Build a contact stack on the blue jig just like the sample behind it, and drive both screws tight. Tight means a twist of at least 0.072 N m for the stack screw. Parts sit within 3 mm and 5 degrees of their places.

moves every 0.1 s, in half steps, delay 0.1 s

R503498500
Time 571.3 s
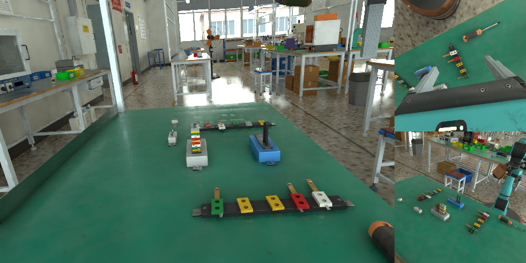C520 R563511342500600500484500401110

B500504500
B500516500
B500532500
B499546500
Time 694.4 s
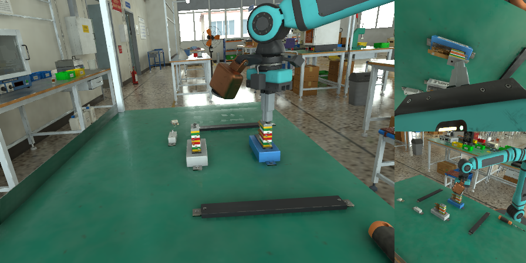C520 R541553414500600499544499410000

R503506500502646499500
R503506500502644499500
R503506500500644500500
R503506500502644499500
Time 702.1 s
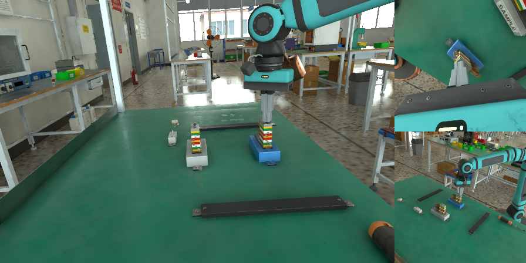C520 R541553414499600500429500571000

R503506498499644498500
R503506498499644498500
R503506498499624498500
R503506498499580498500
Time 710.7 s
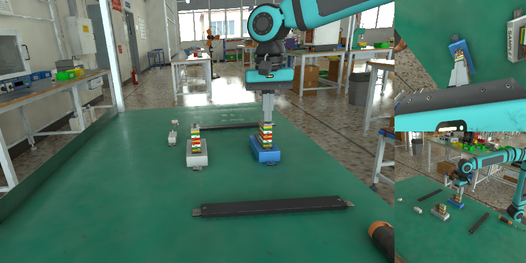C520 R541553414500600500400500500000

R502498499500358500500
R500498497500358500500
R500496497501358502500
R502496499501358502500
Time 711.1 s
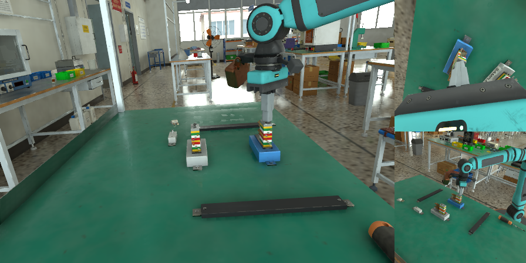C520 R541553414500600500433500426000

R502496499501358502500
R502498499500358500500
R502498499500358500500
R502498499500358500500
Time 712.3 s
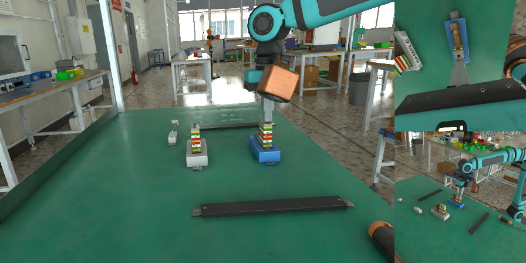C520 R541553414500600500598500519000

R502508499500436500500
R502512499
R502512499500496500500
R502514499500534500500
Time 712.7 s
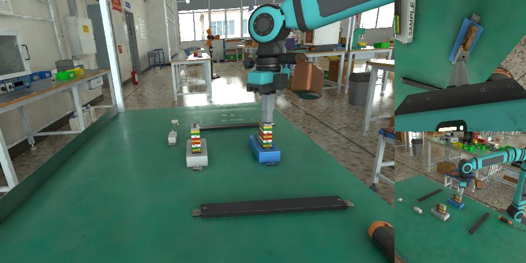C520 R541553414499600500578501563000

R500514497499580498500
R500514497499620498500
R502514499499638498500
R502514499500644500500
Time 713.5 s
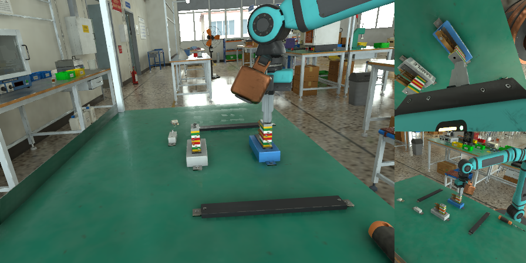C520 R541553414500600500583500444000

R502514499501646502500
R503514500501646502500
R503514500501644502500
R503514500500644500500
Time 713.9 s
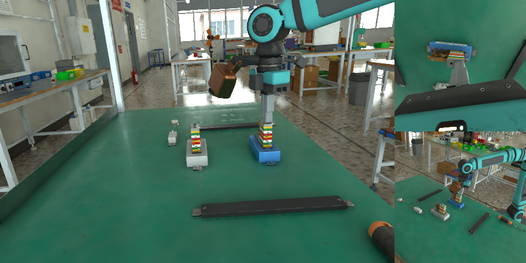C520 R541553414500600500524500403000

R503514500500644500500
R503514500502644499500
R503514500502646499500
R503514500500646497500
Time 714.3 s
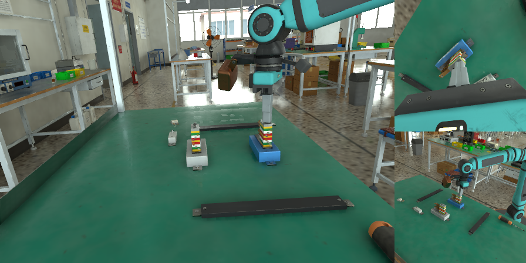C520 R541553414499600499445499417000

R503514500499646498500
R504514499499644498500
R504514499502644499500
R504514499500644497500
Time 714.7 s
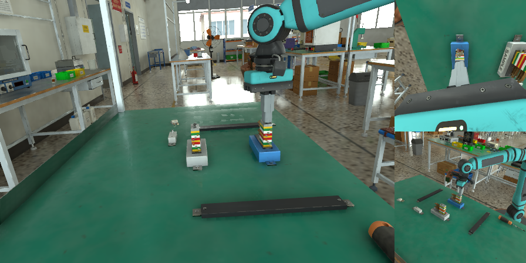C520 R541553414499600499401499485000

R504514499500644497500
R503514498499644498500
R503514498499646498500
R503514498499646498500
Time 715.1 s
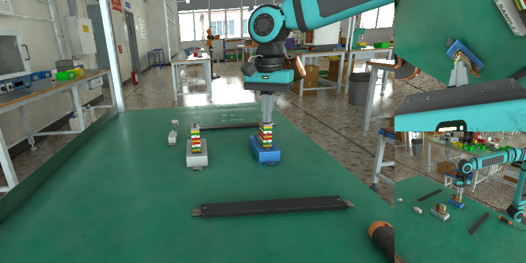C520 R541553414499600500422499563000

R503514498499646498500
R503514498499644498500
R503514498499624498500
R502514499497580500500
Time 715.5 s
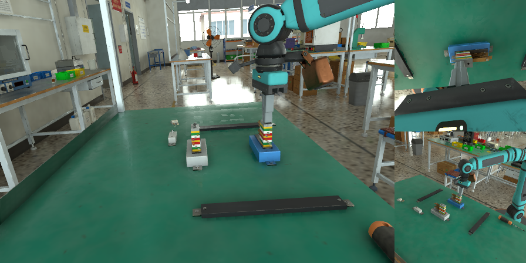C520 R541553414499600501495499600000

hold
hold
R502514499499504498500
hold
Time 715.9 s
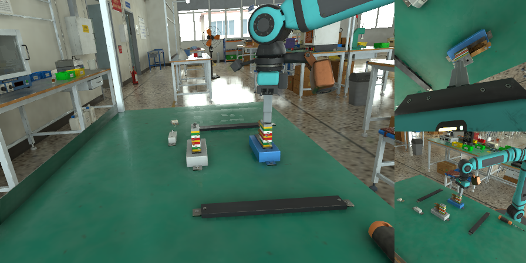C520 R541553414499600500528500596000

hold
R502502499
R497490500500500500500
R483476511500492500500
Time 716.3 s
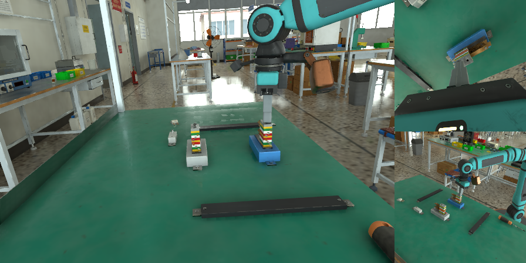C520 R541553414500600500529500596000

R463466524500478500500
R434468543500454500500
R411480558501430502500
R397492566501402502500
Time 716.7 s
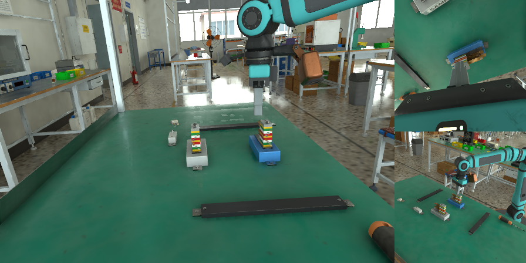C520 R534549419500600500513500599000

R396496568501380502500
R396498568500366500500
R396498565501360502500
R394498566501358502500
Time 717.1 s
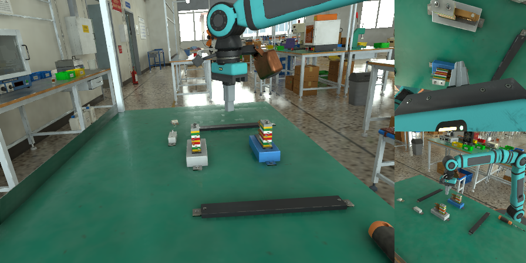C520 R516548431500600499447501585000

R396496568501358502500
R396496568501360502500
R396498568501360502500
R396498568501360502500
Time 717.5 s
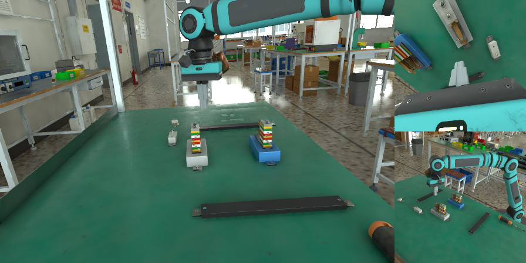C520 R498548443501600499402501518000

R397500566501358502500
R402516563501358502500
R413542554500358503500
R432566542500366503500
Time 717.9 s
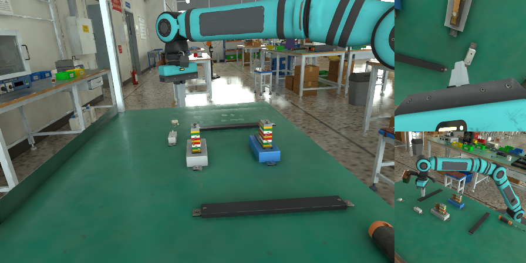C520 R481550454501600500420501439000

R456576529500380503500
R477570515501402502500
R491550505501428502500
R497532500500452500500
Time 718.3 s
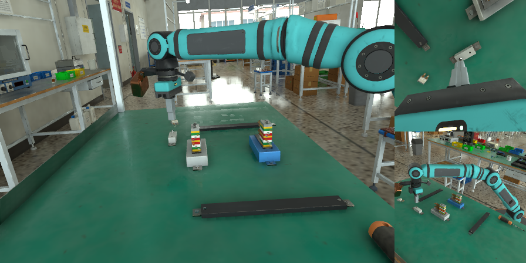C520 R473562459500600500476500403000

hold
R502506499
hold
hold
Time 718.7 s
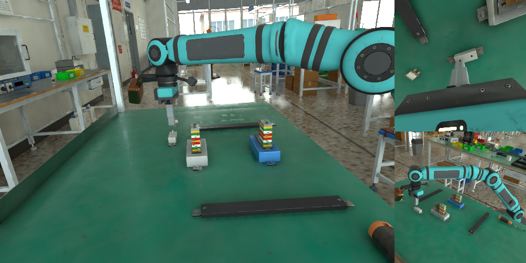C520 R472566459500600500492500400000

hold
R503504498501500502518
R503510498
R503516498
R500516497
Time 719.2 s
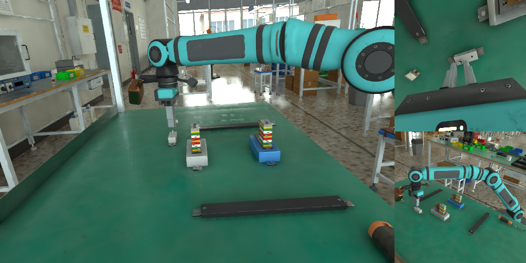C520 R473567459500600500492500400018

R500516497
R500514497
R502510499
R502506499
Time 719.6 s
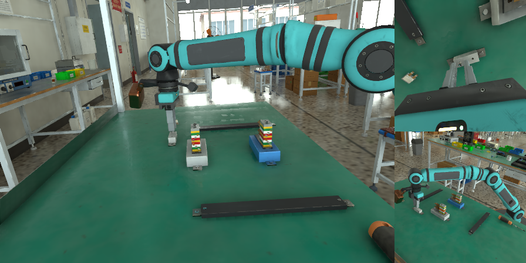C520 R473570459500600500492500400018

hold
hold
hold
R503496498500500500482
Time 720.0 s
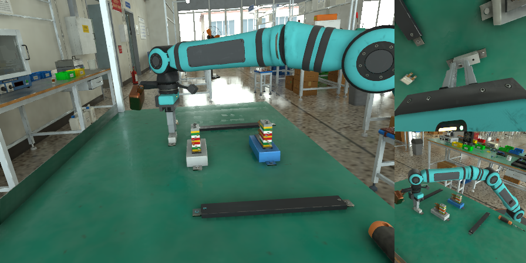C520 R473571459500600500492500400018

hold
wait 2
R500494497
R500488497
R500474497500498500500
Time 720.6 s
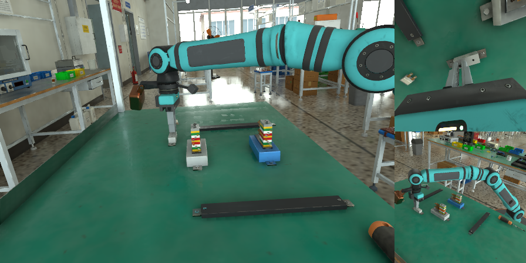C520 R473571459500600500492500400008

R503450498500488500500
R506424495500472500500
R519396488500444500500
R539380478500418500500
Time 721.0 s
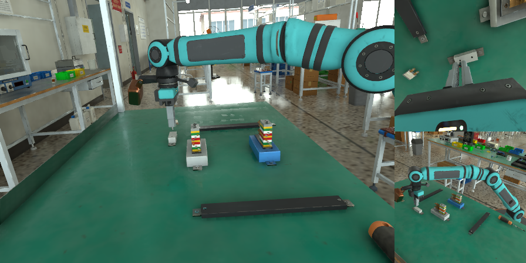C520 R473565459500600500498500400008

R568394460500396500500
R597422443500384500500
R618460430500378500500
R631480422500374500500
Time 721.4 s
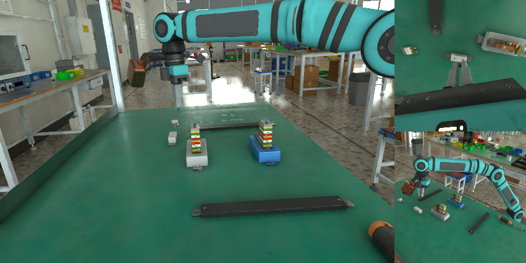C520 R482548454500600500550500413008

R636494421500370500500
R637496420500370500500
R636498418499368498500
R636498418500372497500
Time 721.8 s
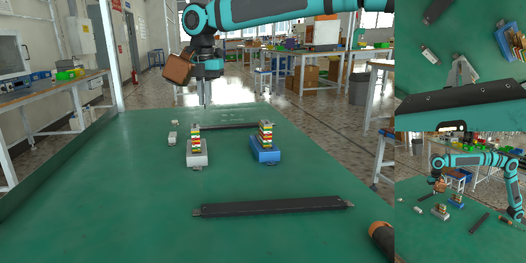C520 R504546441499600501596501471008

R636498418500384497500
R631498422500404497500
R616500431499438498500
R595502442
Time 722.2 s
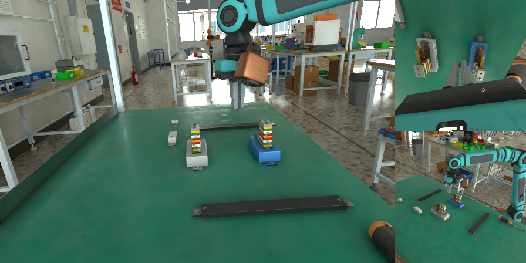C520 R527546428499600500592501539008

R567506459
R542508473
R522506486
R510504493500500500500
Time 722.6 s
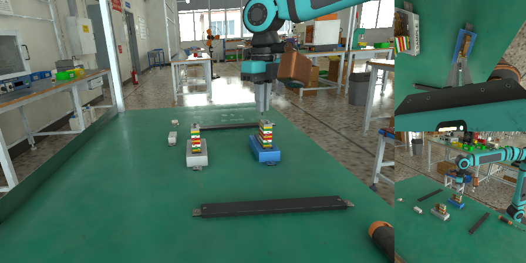C520 R540548420499600500586501551008

hold
hold
R502496499
hold
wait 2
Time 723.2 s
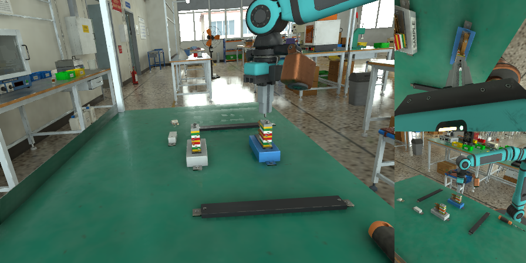C520 R541548419500600500586501551008

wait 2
R502500499
R502504499
R502508499
R502508499
R502508499
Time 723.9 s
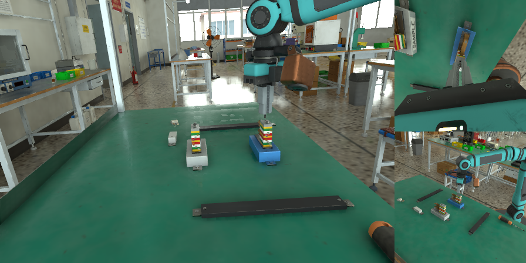C520 R541549419500600500586501551008

R500506497
R502504496
R502504496
R502504499
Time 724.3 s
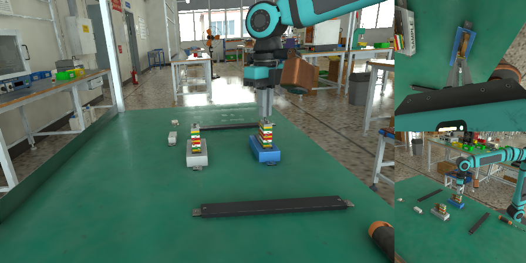C520 R541551419500600500586500551008

R502506499
R502506499
R502508499
R502494499
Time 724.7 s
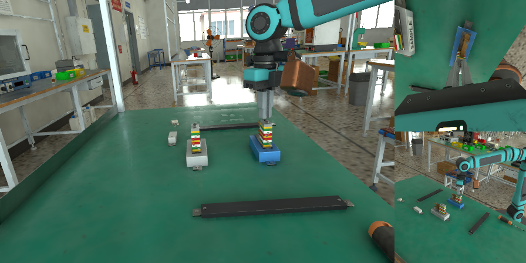C520 R541552419499600500586501551008

hold
hold
hold
hold
